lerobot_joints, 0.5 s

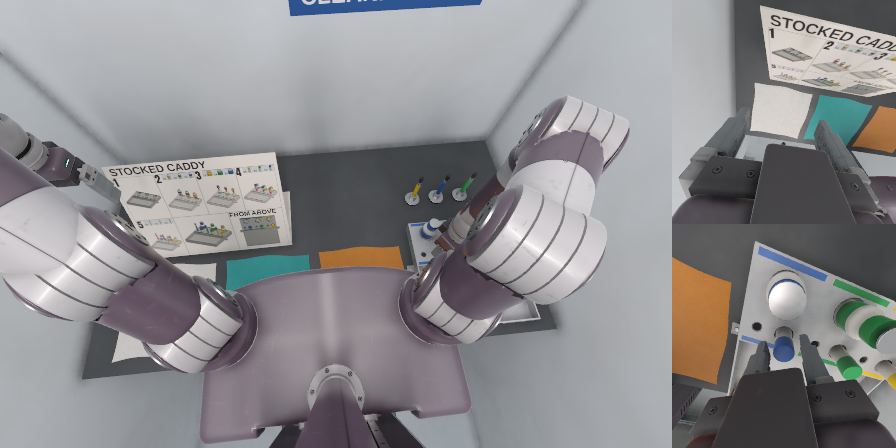R joints 40 10 72 97 14 2 -83, 239 -334 76, 0 1 -100, 50 -87 -1, 44. L joints 45 26 -7 109 0 52 -45, 337 463 342, 0 0 -100, 0 -100 0, 94. Torso joints 802. Base. Head -6 66. Camera 1 -6 855, 40 -4 -91, -10 -100 0
{"right_j1.pos": 39.7, "right_j2.pos": 9.9, "right_j3.pos": 72.1, "right_j4.pos": 96.5, "right_j5.pos": 13.5, "right_j6.pos": 1.7, "right_j7.pos": -83.1, "right_grip.pos": 47, "left_j1.pos": 44.8, "left_j2.pos": 26.3, "left_j3.pos": -7.2, "left_j4.pos": 109.2, "left_j5.pos": 0.0, "left_j6.pos": 51.7, "left_j7.pos": -44.8, "left_grip.pos": 100, "t1.pos": 802.2, "forward.pos": 0.0, "left.pos": 0.0, "turn_left.pos": 0.0, "pan.pos": -5.7, "tilt.pos": 65.9}

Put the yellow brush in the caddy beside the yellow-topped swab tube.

{"right_j1.pos": 36.7, "right_j2.pos": 10.6, "right_j3.pos": 44.6, "right_j4.pos": 119.3, "right_j5.pos": 3.5, "right_j6.pos": 5.6, "right_j7.pos": -73.3, "right_grip.pos": 47, "left_j1.pos": 44.8, "left_j2.pos": 25.9, "left_j3.pos": -6.2, "left_j4.pos": 108.7, "left_j5.pos": 0.0, "left_j6.pos": 51.7, "left_j7.pos": -44.8, "left_grip.pos": 100, "t1.pos": 802.3, "forward.pos": 0.0, "left.pos": 0.0, "turn_left.pos": 0.0, "pan.pos": -5.7, "tilt.pos": 65.9}
